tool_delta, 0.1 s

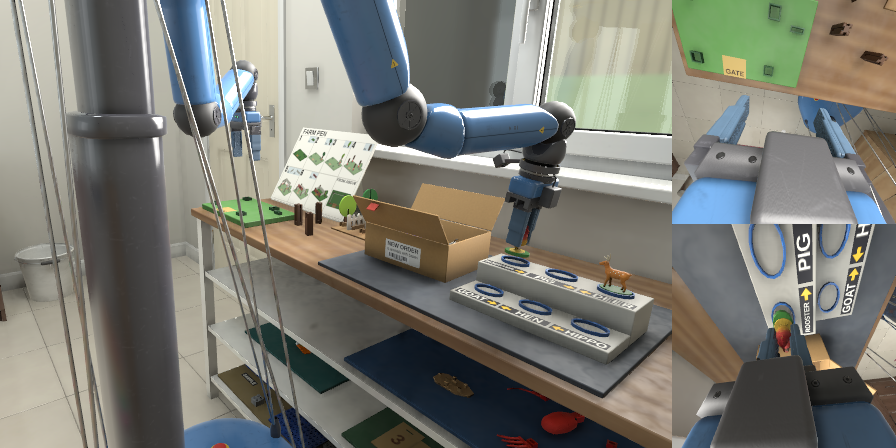R 363 251 851, -9 99 11, -77 0 -64, 20. L -259 162 1337, 0 100 0, 64 0 -77, 94. Base. Camera 372, 1 26 96, 100 -3 0

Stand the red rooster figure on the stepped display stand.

R500500503500500500497 L500500500 B500500500
